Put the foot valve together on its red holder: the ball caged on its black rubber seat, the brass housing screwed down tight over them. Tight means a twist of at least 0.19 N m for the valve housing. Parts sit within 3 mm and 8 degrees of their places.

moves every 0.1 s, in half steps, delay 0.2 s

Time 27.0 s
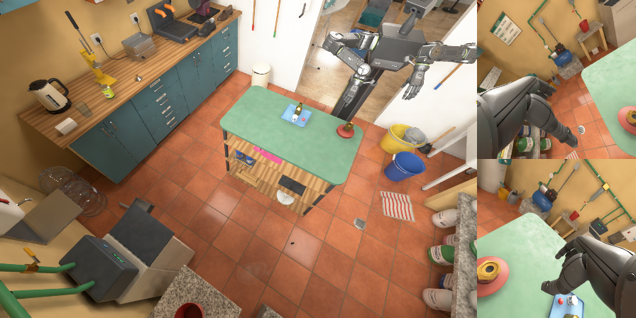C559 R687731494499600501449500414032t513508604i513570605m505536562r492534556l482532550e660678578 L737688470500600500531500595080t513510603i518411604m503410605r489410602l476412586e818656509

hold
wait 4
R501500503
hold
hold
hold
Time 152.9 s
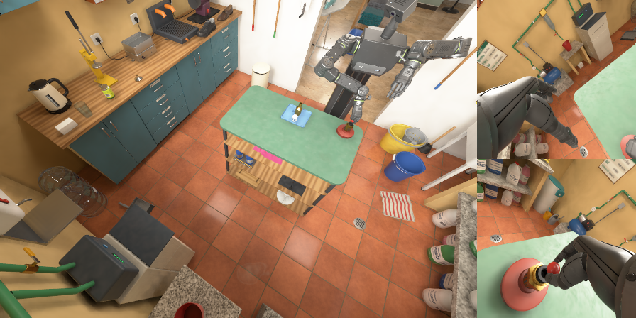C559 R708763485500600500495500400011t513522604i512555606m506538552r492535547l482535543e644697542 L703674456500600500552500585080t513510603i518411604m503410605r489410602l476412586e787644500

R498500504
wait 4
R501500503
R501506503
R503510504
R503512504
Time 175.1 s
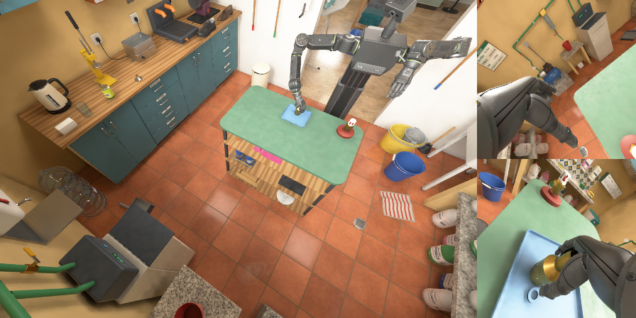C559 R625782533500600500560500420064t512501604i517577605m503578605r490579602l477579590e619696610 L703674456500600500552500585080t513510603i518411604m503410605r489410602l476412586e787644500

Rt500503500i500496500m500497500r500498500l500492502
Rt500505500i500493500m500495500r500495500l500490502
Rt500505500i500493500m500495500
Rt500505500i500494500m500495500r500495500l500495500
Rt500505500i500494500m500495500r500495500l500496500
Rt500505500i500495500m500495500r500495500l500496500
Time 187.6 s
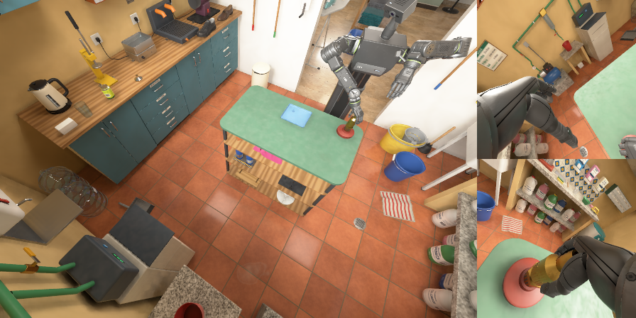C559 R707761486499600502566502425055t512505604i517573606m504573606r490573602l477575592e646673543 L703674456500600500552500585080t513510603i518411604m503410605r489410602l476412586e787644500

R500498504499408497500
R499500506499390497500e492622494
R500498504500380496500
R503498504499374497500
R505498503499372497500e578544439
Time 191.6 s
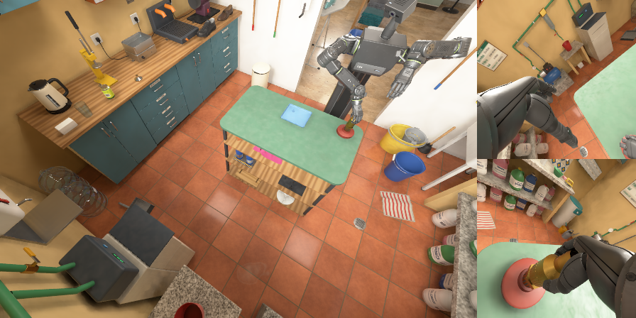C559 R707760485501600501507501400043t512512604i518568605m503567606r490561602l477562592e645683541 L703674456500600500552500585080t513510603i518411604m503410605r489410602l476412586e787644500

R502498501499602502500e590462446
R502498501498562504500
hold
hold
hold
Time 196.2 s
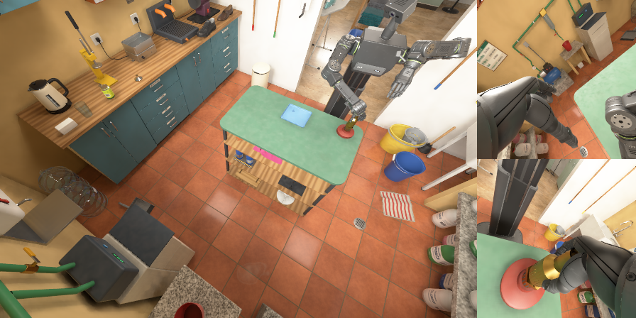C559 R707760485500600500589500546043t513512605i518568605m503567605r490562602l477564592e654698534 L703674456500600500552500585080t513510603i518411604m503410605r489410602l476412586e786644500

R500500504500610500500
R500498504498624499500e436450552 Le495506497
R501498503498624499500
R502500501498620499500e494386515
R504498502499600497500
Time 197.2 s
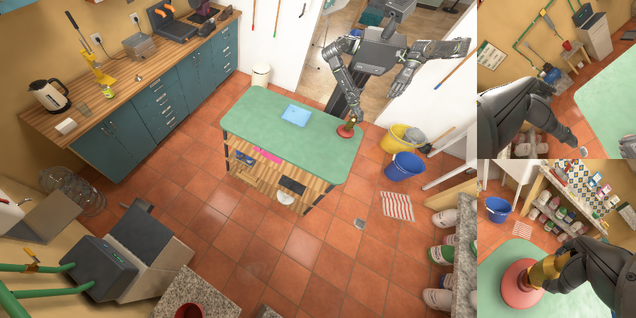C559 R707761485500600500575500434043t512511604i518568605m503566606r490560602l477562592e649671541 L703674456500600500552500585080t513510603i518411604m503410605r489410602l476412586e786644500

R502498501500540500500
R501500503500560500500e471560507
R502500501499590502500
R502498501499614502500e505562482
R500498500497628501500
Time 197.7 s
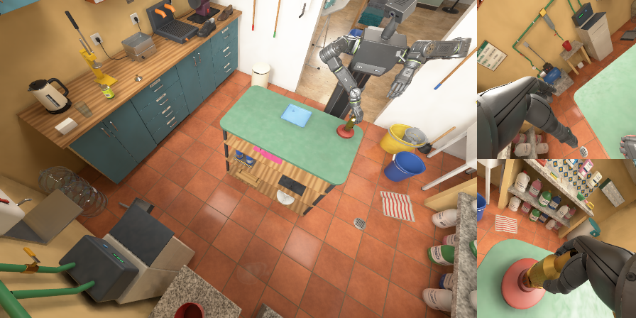C559 R707761485500600501553501415043t511512604i518568605m503567606r490560602l477562592e645676543 L703674456500600500552500585080t513510603i518411604m503410605r489410602l476412586e787644500

R502498501498630499500e565522446
R502500501500630500500e593480436
R502498501499602502500e594460443
R502498501500562504500
hold
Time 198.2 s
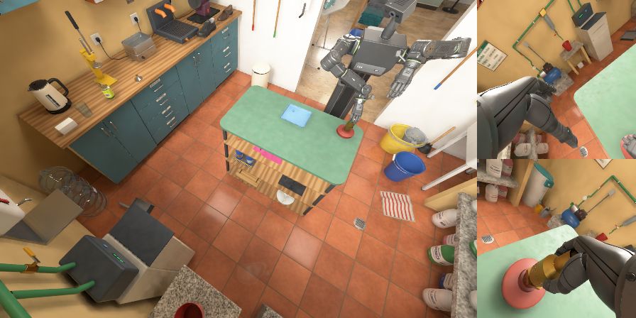C559 R707761485502600500462501408043t512512604i518568605m503567606r490560602l477562592e656681534 L703674456500600500552500585080t513510603i518411604m503410605r489410602l476412586e786644500

Rt504517498
hold
hold
R500498500500498500500t502511499i500494499m500496499
R500498500500494500500t500503500i500499500m500499500
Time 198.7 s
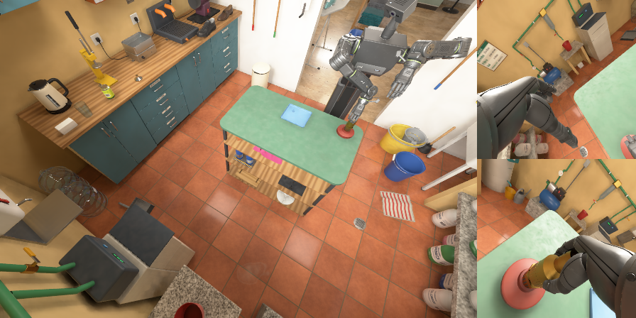C559 R707761485500600500446500416043t512511604i518568605m503566606r490560602l477562592e660680532 L703674456500600500552500585080t513510603i518411604m503410605r489410602l476412586e787644500

R502498501500490500500t499500500i500501500m500501500r500501500l500501500
R502498501500482500500t499499500i500502500m500502500r500502500l500502500
R502500501500450500500t499499500i500502500m500503500r500503500l500503500e472488519
R499500502500416500500t500498500i500503500m500503500r500503500l500503500
R498500504500388500500t500495500i500505500m500505500r500508500l500508500e440478545
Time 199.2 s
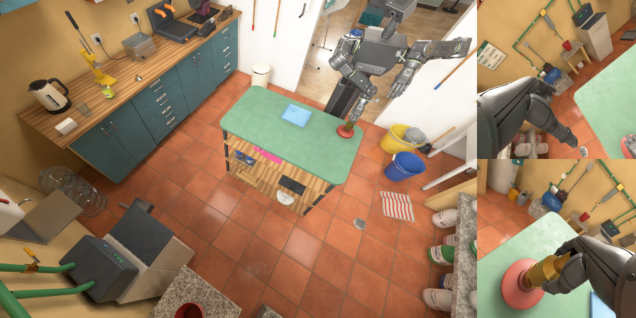C559 R708760485500600500452500412047t512509605i518569605m502568606r490562602l477564592e658679533 L703674456500600500552500585080t513510603i518411604m503410605r489410602l476412586e787644500

R497498505498376499500t501496500i500503500m501504500r500511500l500509500
R499498506499372497500t501498500e450482543
R500498504501376498500t501500500r500504500e468486531
R501496503499398497500l500501500e489478517
R502496501497424496500t500501500
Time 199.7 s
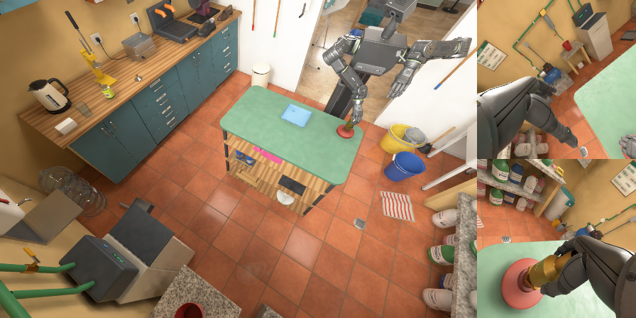C559 R707761485499600501530501404056t512504605i518573605m503573606r490573602l477574592e647675541 L703674456500600500552500585080t513510603i518411604m503410605r489410602l476412586e787644500

R501494498497444496500e536454487
R502496496496454498500
R502496496496458498500
R504498502498448499500
R500500504500422500500
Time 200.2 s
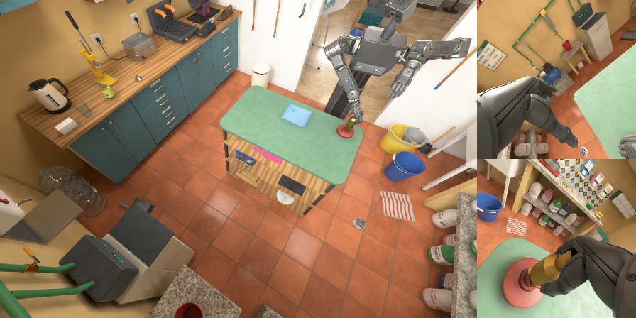C559 R707761485500600501573500431056t512505605i518573605m503573606r490574603l477575592e648671542 L704674456500600500552500585080t513510603i518411604m503410605r489410602l476412586e787644500

R495498504500396500500
R497498505499378497500
R501498503500372496500e545582463
R505498503500372496500e574546442
R505498503499388497500
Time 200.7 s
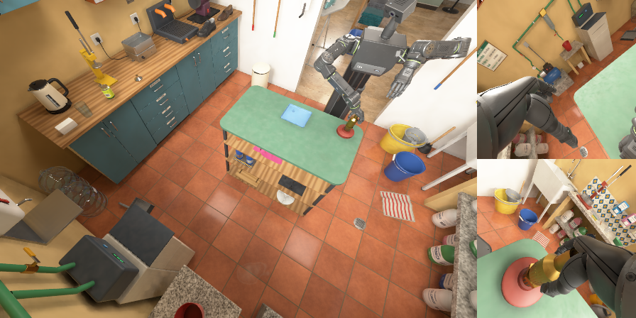C559 R707761485499600501598502478056t512505605i518573605m503573606r490574603l477575592e642692543 L703674456500600500552500585080t513510603i518411604m503410605r489410602l476412586e787644500

R505496503498424499500
hold
hold
hold
hold
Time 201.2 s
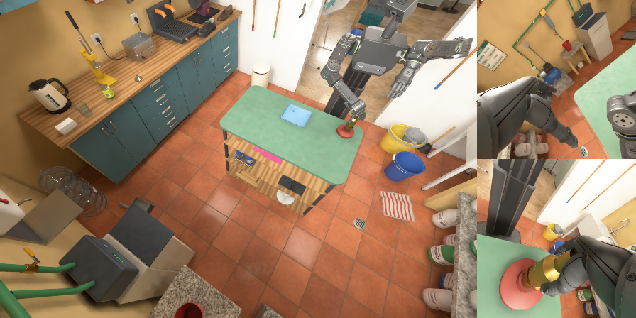C559 R708760485501600500589499546056t512505605i518573605m503573606r490574603l477575592e654699535 L704674456500600500552500585080t513510603i518411604m503410605r489410602l476412586e787643500

Ri500499500m500498500r500499500l500499500
R502500501500500500500t500504500i500496500m500495500r500496500l500496500
Rl500496500
Rt500504500i500495500m500495500r500496500l500496500
Rt500504500i500495500m500494500r500495500l500496500
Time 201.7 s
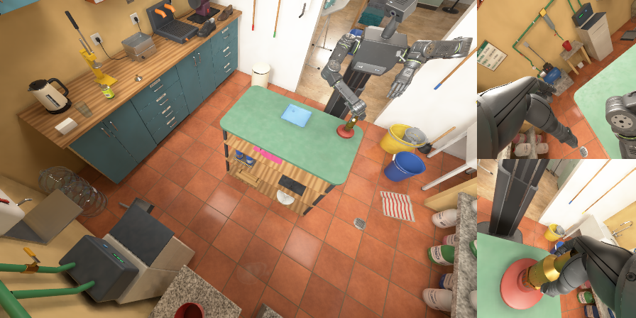C559 R707761485500600500588500547051t512507605i518571605m504570606r490571603l477572592e654699534 L703674456500600500552500585080t513510603i518411604m503410605r489410602l476412586e787643500

Rt500504500i500499500m500494500r500495500l500496500
R501498503500504500500t500499500m500499499r500495500l500496500
R499500502500534500500t500505500i500497500m500498499r500496500l500496500e475492516
R499500502500574500500t501512498i500493499m500497498
R498498504500608500500t502518497i500491499m500495499e430470551
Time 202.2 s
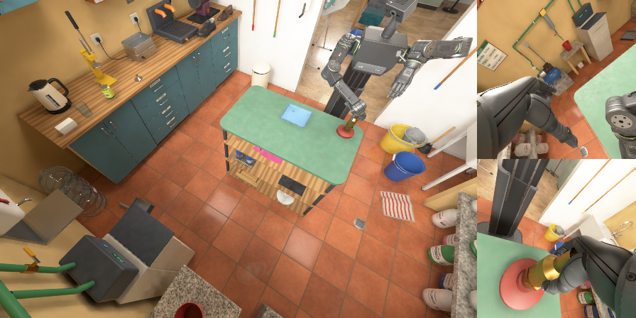C559 R708761485501600500589499545046t512509605i518569606m503567606r490564603l477566592e653699535 L704674456500600500552500585080t513510603i518411604m503410605r489410602l476412586e787644500

R498498504500624500500t502516498
R500496504501626498500t502517498i499490499m500493499r500498500l500498500e452428543
R503498504499622497500t502516498i499489499m500492499
R503498504499604497500
R504498505499578497500e559368479
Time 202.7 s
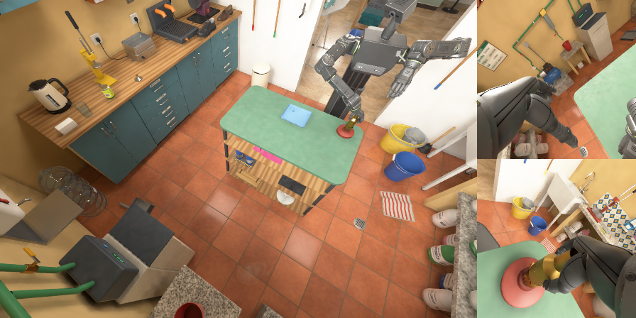C559 R707761485499600500596501471043t512512605i518568605m503567605r490561603l477563592e642687543 L703674456500600500552500585080t513510603i518411604m503410605r489410602l476412586e787644500

R503498506501552498500e569388476
R503498506503540499500e530452491
R502498505501538498500t504518497m500494499
R503498504500538500500
R501498503498538499500
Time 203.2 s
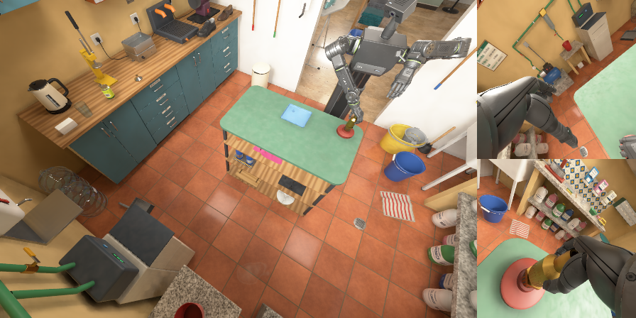C559 R707761485500600501570501429043t510511605i518567605m503566606r490561603l477562592e650669541 L704674456500600500552500585080t513510603i518411604m503410605r489410602l476412586e786644500

R503498504499550502500
R503498504499580502500
R504498502499608502500e495568488
R502498501497624501500
R502498501497630501500e553534451
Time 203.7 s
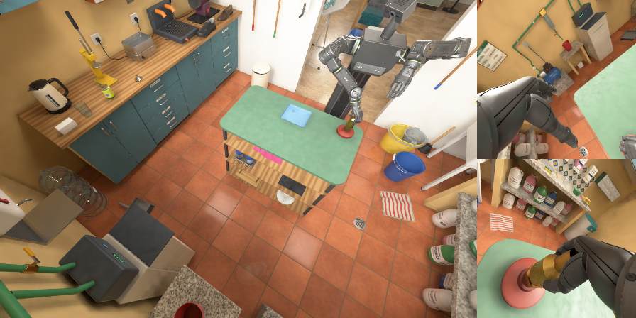C559 R707761485500600501545501411043t511512605i517568605m503566606r490561603l477562592e644678543 L703674456500600500552500585080t513510603i518411604m503410605r489410602l476412586e787644500

R504498502500632500500e588492436
R504498500499614502500e598464439
R504496500498574504500
hold
hold
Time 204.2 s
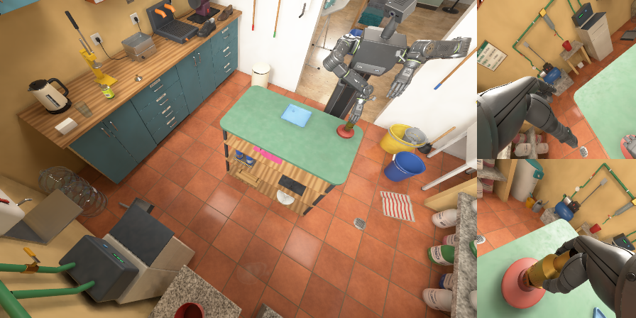C559 R707761485501600500454501411043t511512605i517567605m503566606r490561603l477562592e658681533 L703674456500600500552500585080t513510603i518411604m503410605r489410602l476412586e786644500

hold
hold
R502498501502498501500t504514498i499492499m501495499
R503498499500494500500t501505500i500497500m500498500
R503498499500490500500t500499500i500501500m500501500
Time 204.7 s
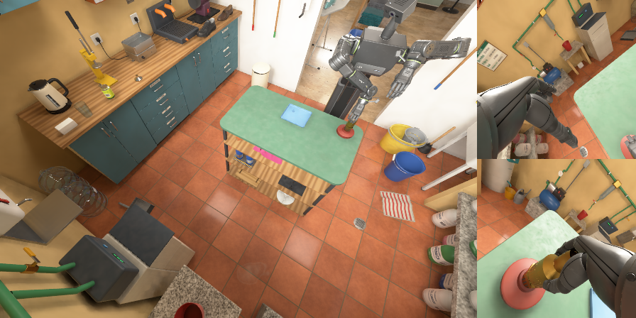C559 R707761485500600500446500416043t511512605i517567605m503566606r490561603l477562592e659680532 L703674456500600500552500585080t513510603i518411604m503410605r489410602l476412586e786644500

R502498501500482500500t500499500r500502500l500502500
R502498501500450500500t500499500i500502500m500502500r500503500l500503500e472486519
R499498502500416500500t500499500i500503500m500503500r500503500l500503500
R499498502500388500500t500495500i500505500m500506500r500506500l500506500e443474544
R498498504500378500500t501495500r500511500l500508500
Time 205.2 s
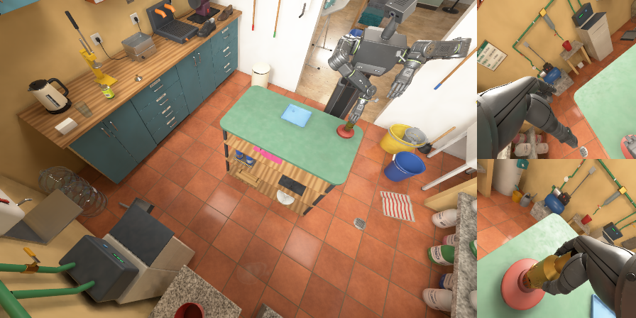C559 R708761485500600500456500410047t511509605i517569606m502568606r490562603l477563592e657679533 L704674456500600500552500585080t513510603i518411604m503410605r489410602l476412586e787644500

R497498505500372500500t501497500i500502500e450484543
R500498504501376498500t501500500m501501500e464484533
R501496503499398497500l500501500e490480515
R503496499497424496500
R501494498496444498500l500501500e533458488
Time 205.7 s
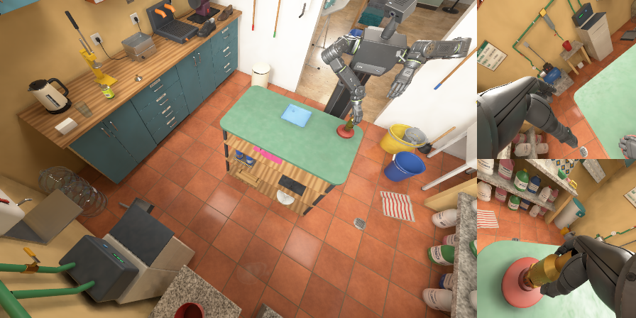C559 R707761486499600502545502411056t512504605i517574606m503573606r490574603l477572592e647674542 L703674456500600500552500585080t513510603i518411604m503410605r489410602l476412586e787644500

R502496496496454498500l500501500
R502496496496456498500l500502500
R502498501498444499500
R498500504500418500500
R497498505501394498500
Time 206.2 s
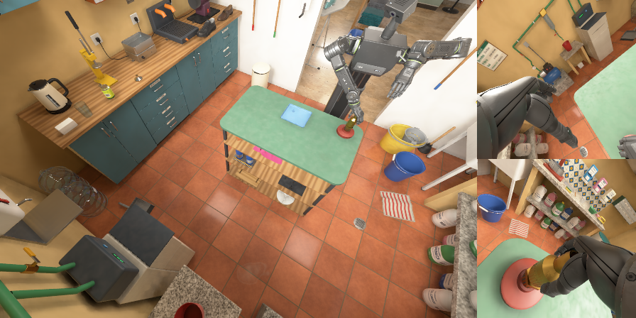C559 R708761485500600500577500436056t512505605i517574606m503573606r490574603l477575592e645677542 L704674456500600500552500585080t513510603i518411604m503410605r489410602l476412586e787644500

R499498506499378497500
R502498505500372496500e549580458
R505498503499372497500
R505498503499390497500e576520443
R505498503499428497500
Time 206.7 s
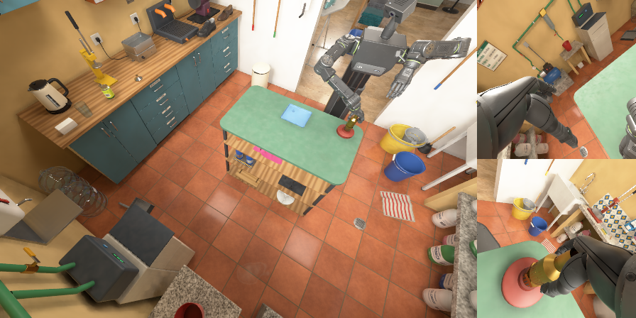C559 R707761485499600500600501498056t512505605i517574606m503573606r490574603l477575592e644696541 L703674456500600500552500585080t513510603i518411604m503410605r489410602l476412586e787644500

hold
hold
hold
hold
Rt500502500i500499500m500498500r500499500l500499500
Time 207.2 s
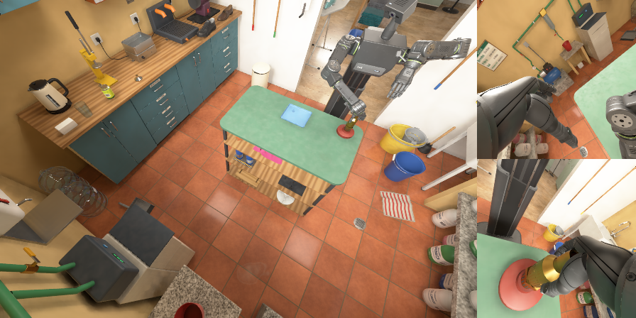C559 R708761485502600500589498547056t512505605i517574606m503573606r490574603l477575592e654699534 L703674456500600500552500585080t513510603i518411604m503410605r489410602l476412586e786645500

Rt500504500i500496500m500495500r500496500l500496500
Rt500504500l500496500
Rt500504500i500496500m500494500r500496500l500496500
Rt500504500i500496500m500494500r500495500l500496500
Rt500504500i500496500m500494499l500496500
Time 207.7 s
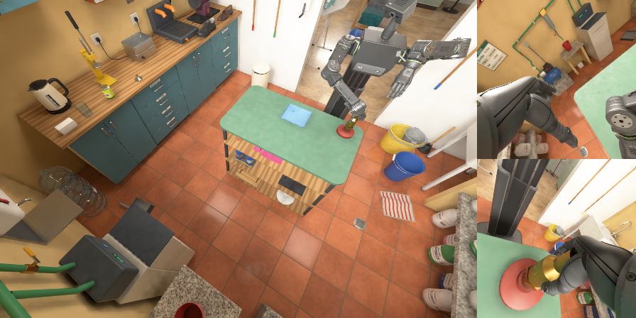C559 R708761485501600500589499546049t512508605i517570606m503569606r490571603l477571592e654699534 L703674456500600500552500585080t513510603i518411604m503410605r489410602l476412586e786645500

R499500502499504502500t500501500i501500500m500498499r500494500l500495500
R499500502501538503500t501508500i500497500m500497499
R499500502501578503500t501515498i500494499m500496499e448484538
R498500504500610500500t501517498i499491499m500494499
R498498504498624499500t502517498i499490499m500493499r500499499e434450551
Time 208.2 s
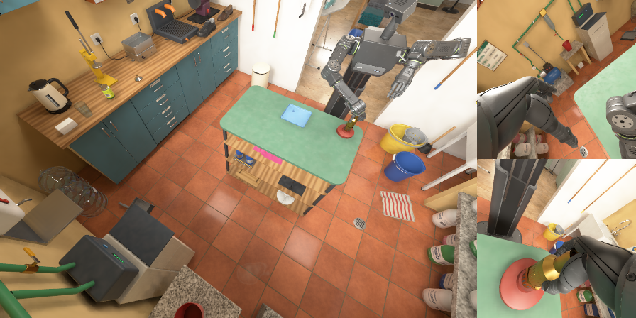C559 R708761485500600500591500542046t512510605i518569606m503567606r490564603l477564592e653699535 L704674456500600500552500585080t513510603i518411604m503410605r489410602l476412586e786645500

R500498504499626497500i499489499m500492499r500497499l500498500
R503498504499622497500t503516497e492390516
R504498502499602497500
R505498503499576497500
R503498506502552496500e563398479
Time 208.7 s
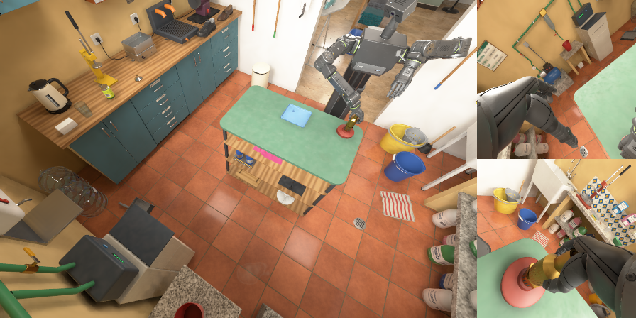C559 R707761485499600500589501454043t512511605i517568605m503566606r490560602l477562592e644681543 L703674456500600500552500585080t513510603i518411604m503410605r489410602l476412586e787644500

R502498508501540498500e521464495
R502498505501538498500
R503498504498538499500e454558519
R501498503498540499500
R501500503499560502500
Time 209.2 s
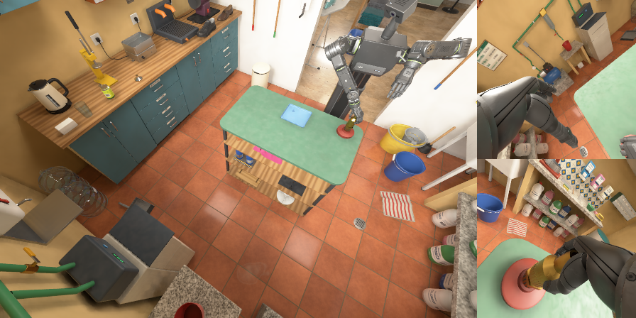C559 R707761485500600501566501425043t511511604i517567605m503565606r490560602l477562592e647673542 L704674456500600500552500585080t513510603i518411604m503410605r489410602l476412586e787644500

R501498503501590503500
R502498501499614502500e508564481
R502498501497628501500e533546463
R504498502497632501500e566510444
R504498502499630502500e596470434
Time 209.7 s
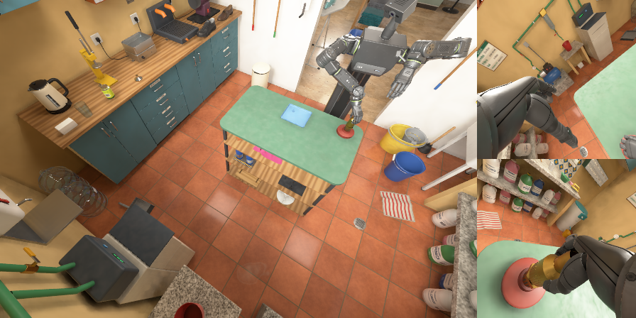C559 R707761485500600502525502403043t511511604i517568605m503566606r490560602l477562592e643684543 L703674456500600500552500585080t513510603i518411604m503410605r489410602l476412586e787644500

R504498502499602502500e594456443
R502496501498562504500
hold
R502498501t505517497
R502498501502502501500
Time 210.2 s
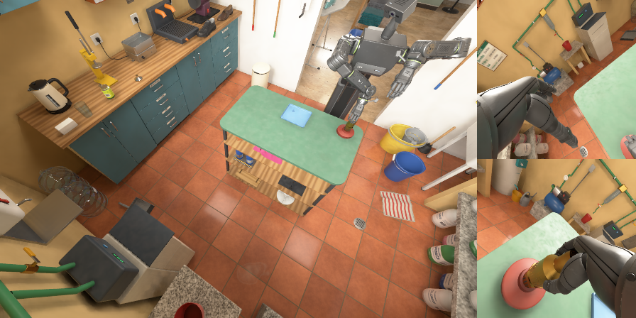C559 R707761485501600499447500415043t511511604i517568605m503566606r490560602l477562592e659680532 L704674456500600500552500585080t513510603i518411604m503410605r489410602l476412586e786644500

hold
hold
R502498501500498500500t502512499i500494499m501496499
R502498501500494500500t501503500i500499500m500499500
R502498501500490500500t500499500i500501500m500501500r500501500l500501500
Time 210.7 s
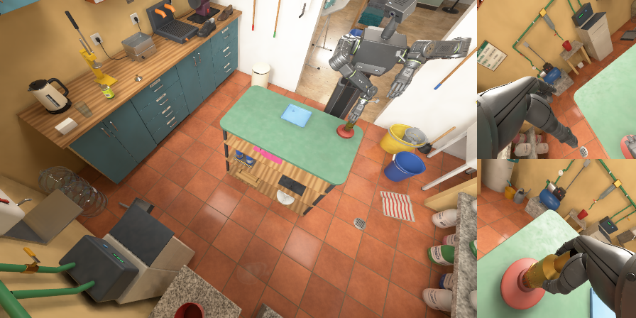C559 R707761485500600500446500416043t512511604i517567605m503565606r490560602l477562592e659680532 L703674456500600500552500585080t513510603i518411604m503410605r489410602l476412586e786644500

R502498501500482500500t500499500i500501500m500501500r500502500l500502500
R502498501500450500500t500498500i500502500m500502500r500503500l500503500e472488519
R502498501500414500500t500498500i500503500m500503500r500503500l500503500
R501498503500388500500t500495500i500505500m500507500r500509500l500509500e443476544
R498498504500376500500t500497500i500503500m501506499r500510500l500510500
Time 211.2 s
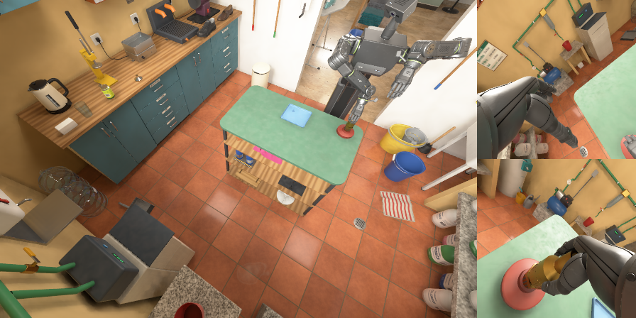C559 R708761485501600500461500408049t512508604i517570605m502568606r490562602l477564592e657679533 L704674456500600500552500585080t513510603i518411604m503410605r489410602l476412586e787644500

R497498505500374500500m501503499r500508500e450482543
R498498504500376500500t501500500i501500500e468484531
R501496503499398497500e490480515
R503494499497424496500
R501494498497446496500t500501500e536454487
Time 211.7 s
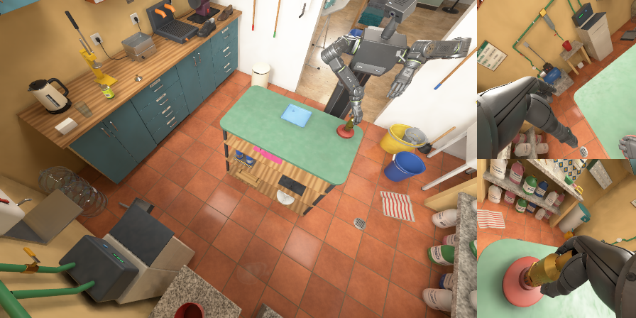C559 R707762486499600502552502414056t513505604i518573605m503573605r490573602l477575592e647674542 L703674456500600500552500585080t513510603i518411604m503410605r489410602l476412586e787644500

R502496496496456498500
R502496496496460498500e477540506
R504498502498452499500
R500500504500428500500
R497500505500400500500
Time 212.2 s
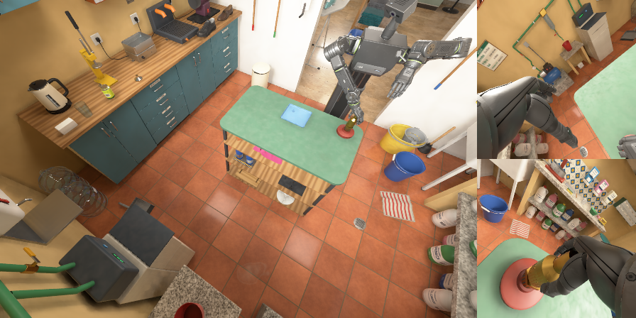C559 R708761485500600500578500438055t513505604i518573605m503573605r490573602l477575592e646675542 L704674456500600500552500585080t513510603i518411604m503410605r489410602l476412586e787644500

R495498504499382497500
R500498504500374496500
R503498504500372496500e568552445
R505498503499380497500
R506496501499416497500
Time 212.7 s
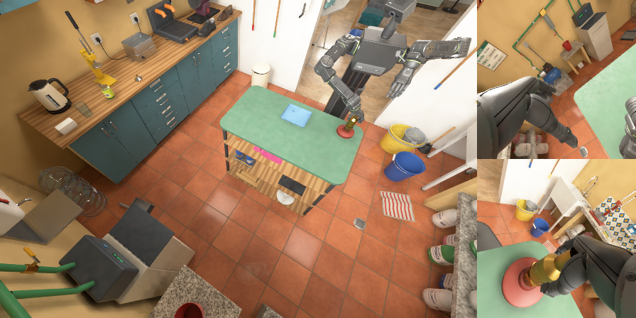C559 R707761485500600501599500511055t513505604i518573605m503573605r490573602l477575592e646698540 L703674456500600500552500585080t513510603i518411604m503410605r489410602l476412586e787644500

hold
R501498503499484502500
hold
hold
Rt500501500r500499500
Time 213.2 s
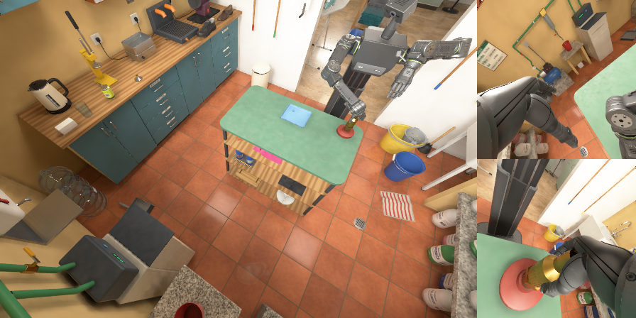C559 R707761485501600500588499547055t513505604i518573605m503573605r490573602l477575592e654699535 L704674456500600500552500585080t513510603i518411604m503410605r489410602l476412586e787644500

Rt500505500i500496500m500495500r500495500l500496500
hold
Rt500505500i500495500m500495500r500495500l500497500
Rt500505500i500495500m500495500r500495500l500496500
Ri500499500m500495500r500495500
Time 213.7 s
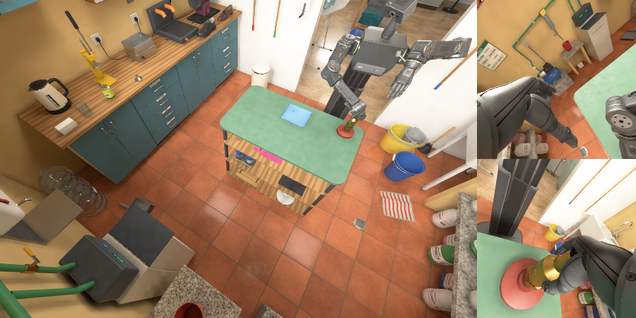C559 R707761485501600500588499547048t513509604i518570605m503569605r490569602l477571592e654699534 L703674456500600500552500585080t513510603i518411604m503410605r489410602l476412586e787644500

Rt500502500i500499500m500499500l500495500
Rt501509499i500495499m500499499
Rt501516498i499492499m500497499
R501500503500526500500t501517497i499491499m500496499
R501500503500566500500t501517497i499490499m500494499r500498500l500498500e454486532
R501500503500602500500i500489499
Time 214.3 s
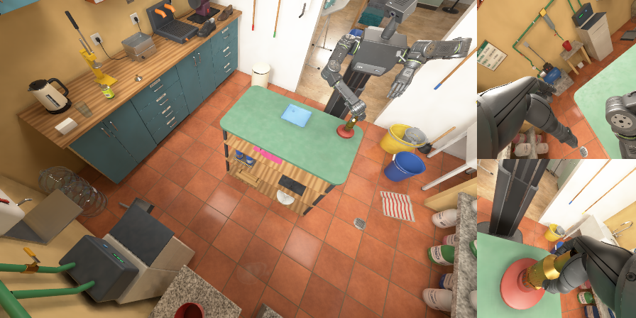C559 R707761485500600500588500547044t513512604i518569605m503568605r490563602l477565592e654699534 L703674456500600500552500585080t513510603i518411604m503410605r489410602l476412586e787644500

R501498503500622500500e435454549
R501498503500626500500
R504500502500622500500e481400524
R504500502499608497500
R504498502497582496500
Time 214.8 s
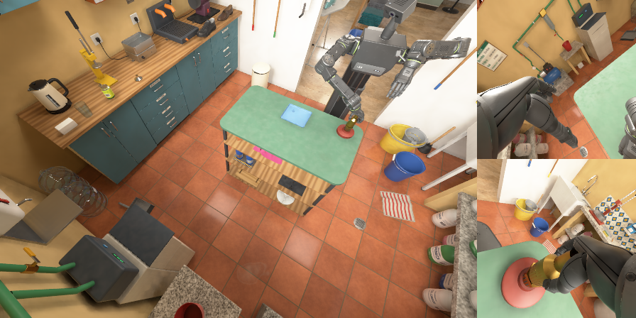C559 R707761485498600500597502474043t512513604i518568605m503567605r490561602l477563592e642688543 L703674456500600500552500585080t513510603i518411604m503410605r489410602l476412586e787644500

R504498502500556496500
R503500504501542498500e544436485
R503500504503536499500e508488498
R503498504500536500500
R502498501500538500500
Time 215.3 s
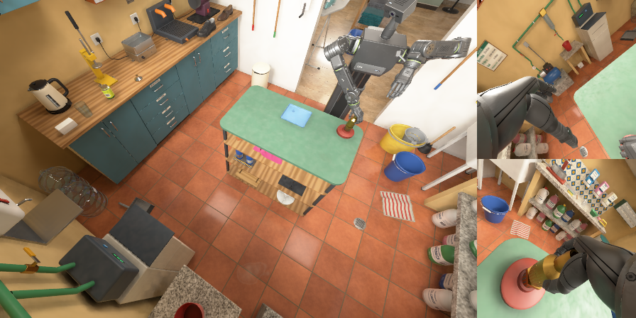C559 R707761485500600500572500430043t512512604i518567605m503567605r490561602l477563592e650669541 L704674456500600500552500585080t513510603i518411604m503410605r489410602l476412586e786644500

R502498501500542500500t504517497i499491499
R502500501500568500500e475566505
R502500501499596502500
R502498501497618501500e515562476
R502498501497628501500
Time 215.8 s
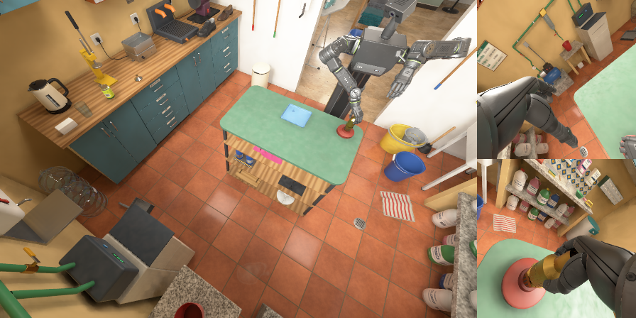C559 R707761485500600502544501410043t512512604i518568605m503567605r490561602l477563592e644680543 L703674456500600500552500585080t513510603i518411604m503410605r489410602l476412586e787644500

R502498501497632501500e571510443
R503498499499626502500e598470434
R503498499499590502500e589458448
hold
R500498500501518503500
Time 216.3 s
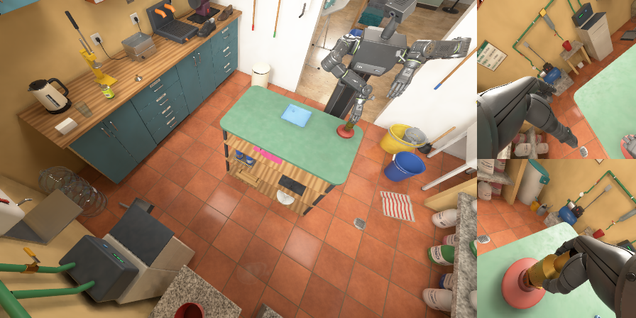C559 R707761485501600500458501409043t513512604i518568605m503567605r490561602l477563592e657682533 L703674456500600500552500585080t513510603i518411604m503410605r489410602l476412586e786644500

hold
hold
hold
R502498501500498500500t502509500i499495500m500498500
R500498500500494500500t499500500i500500501m500501500
